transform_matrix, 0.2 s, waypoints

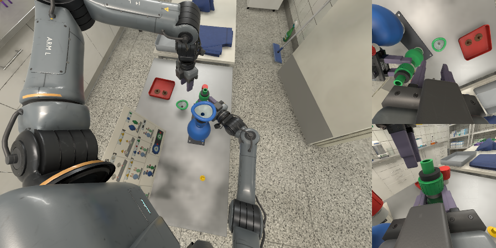R 516 273 923, 6 99 -14, 100 -6 0, 38. L 475 361 986, 0 1 -100, 10 99 1, 40. Base. Head 49 67. Camera 198 44 1507, 25 29 -92, 76 -65 0
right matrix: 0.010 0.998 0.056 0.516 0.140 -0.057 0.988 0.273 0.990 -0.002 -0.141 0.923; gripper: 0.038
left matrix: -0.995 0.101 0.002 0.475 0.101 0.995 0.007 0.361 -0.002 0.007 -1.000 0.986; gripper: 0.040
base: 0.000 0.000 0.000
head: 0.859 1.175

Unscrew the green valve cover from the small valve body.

right matrix: 0.008 0.998 0.057 0.516 0.139 -0.057 0.989 0.273 0.990 0.000 -0.140 0.923; gripper: 0.000
left matrix: -0.855 0.519 -0.002 0.483 0.519 0.855 0.000 0.347 0.002 -0.001 -1.000 1.009
head: 0.857 1.175
